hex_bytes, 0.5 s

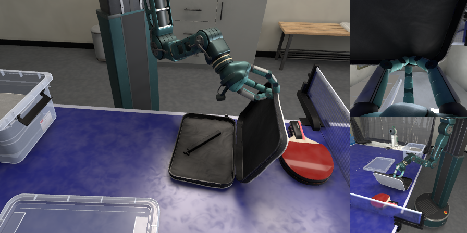R 283 399 605, 91 36 -22, 37 -46 80, 2, tips 0 -7 153, 7 4 152, -11 6 154. Camera 601, 0 63 78, 100 0 0

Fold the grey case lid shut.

8E07903CF5AD411817FFF800800800800800800800800800
